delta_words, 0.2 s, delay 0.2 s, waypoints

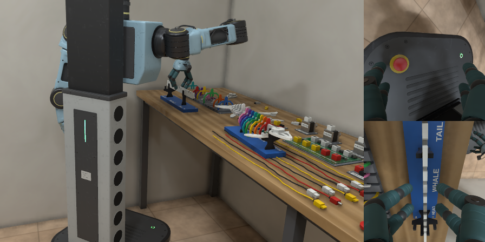R 5 314 1729, -7 99 12, -91 -1 -41, 34, tips 18 -25 131, 19 25 131, -19 25 131, -19 -26 131. L -294 828 1530, 53 85 -5, 75 -50 -43, 112, tips 19 66 131, 19 -66 131, -19 -66 131, -19 66 131. Base. Camera 1173, 1 27 96, 100 -5 0

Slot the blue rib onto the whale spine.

R right 93 up 34 near 35 tipaway 11 tipleft 4 open 1t500500500i500500500m500500500r500500500 L near 1 tipaway 0 B500499500
